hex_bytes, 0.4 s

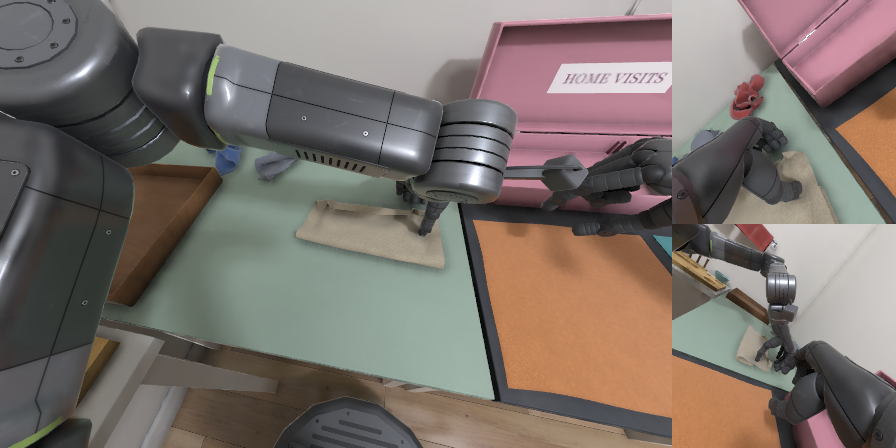R 285 244 185, -45 87 21, -78 -50 38, 25, tips 15 19 124, 15 75 125, 6 43 74, -10 40 66, -22 39 59. L 134 321 266, 0 100 0, -18 0 -98, 59, tips 15 -9 124, 21 -84 125, 4 -83 125, -12 -84 122, -27 -86 110. Base. Head 12 32. Camera 1116, -6 79 61, 100 7 0

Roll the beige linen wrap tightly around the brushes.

800800800800800800BDD8008008008008008008008008008008008008008008008057BD80080080080066C800800800800800800800800800800800800800800800800800800800800
